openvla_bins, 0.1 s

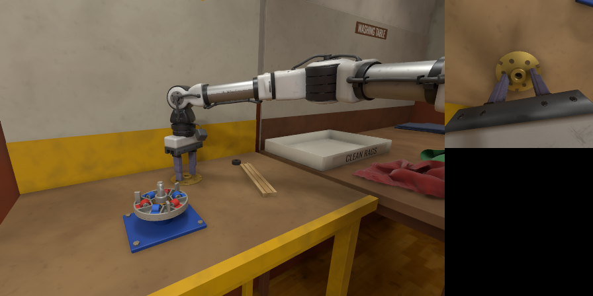R -110 77 654, 1 96 27, -57 22 -79, 45. Base. Camera 265, 0 -96 -26

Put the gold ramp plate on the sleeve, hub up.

128 128 128 128 128 128 60 128 128 128
